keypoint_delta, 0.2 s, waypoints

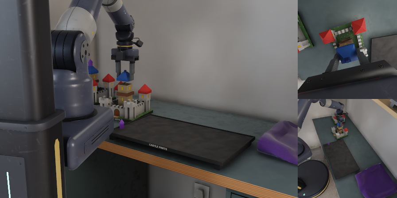R -98 296 1526, 1 100 0, 88 0 -47, 53. Base. Camera 1202, 0 25 97, 100 -1 0

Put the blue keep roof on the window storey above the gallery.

R500511500509500495491500504 B500500500
